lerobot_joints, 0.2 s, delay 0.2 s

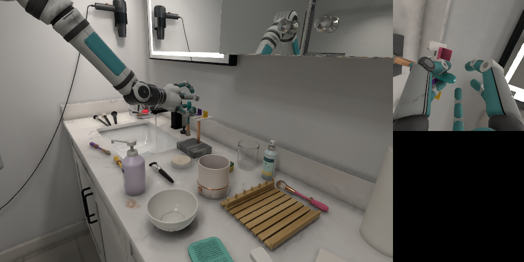R joints 42 33 107 155 40 -125, 665 -452 229, 88 -42 -22, -12 -64 76, 56, tips 0 -37 147, 33 -11 147, 20 28 146, -21 28 147, -35 -11 147. Torso joints 700. Base. Camera -173 -737 415, 90 27 -34, 29 -96 2
{"j1.pos": 42.0, "j2.pos": 33.5, "j3.pos": 106.7, "j4.pos": 154.7, "j5.pos": 40.1, "j6.pos": -124.5, "grip.pos": 35, "thumb_x.pos": 0.0, "thumb_y.pos": -37.2, "thumb_z.pos": 146.8, "index_x.pos": 32.9, "index_y.pos": -10.7, "index_z.pos": 146.6, "middle_x.pos": 20.4, "middle_y.pos": 28.4, "middle_z.pos": 146.4, "ring_x.pos": -21.0, "ring_y.pos": 28.4, "ring_z.pos": 146.8, "little_x.pos": -34.5, "little_y.pos": -10.8, "little_z.pos": 146.7, "t1.pos": 700.0, "forward.pos": 0.0, "left.pos": 0.0, "turn_left.pos": 0.0}

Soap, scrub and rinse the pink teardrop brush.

{"j1.pos": 42.1, "j2.pos": 32.4, "j3.pos": 107.3, "j4.pos": 154.4, "j5.pos": 39.7, "j6.pos": -124.2, "grip.pos": 35, "thumb_x.pos": 0.0, "thumb_y.pos": -35.8, "thumb_z.pos": 146.6, "index_x.pos": 33.4, "index_y.pos": -10.8, "index_z.pos": 146.6, "middle_x.pos": 20.6, "middle_y.pos": 28.5, "middle_z.pos": 146.3, "ring_x.pos": -21.1, "ring_y.pos": 28.8, "ring_z.pos": 146.8, "little_x.pos": -34.0, "little_y.pos": -10.6, "little_z.pos": 146.9, "t1.pos": 700.1, "forward.pos": 0.0, "left.pos": 0.0, "turn_left.pos": 0.0}
